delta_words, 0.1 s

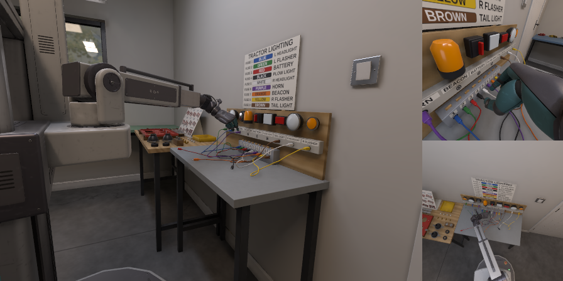R 139 133 1193, 47 82 33, 65 -7 -75, 6, tips 15 30 122, 15 65 123, 6 36 86, -8 31 77, -18 31 69. Base. Camera 1074, 0 17 99, 100 -2 0

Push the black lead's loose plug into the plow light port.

R right 6 down 9 near 53 tipnear 2 ccw 7 tipleft 1 close 1t500500500i500500500m500500501r500500501l500501502 B500500500
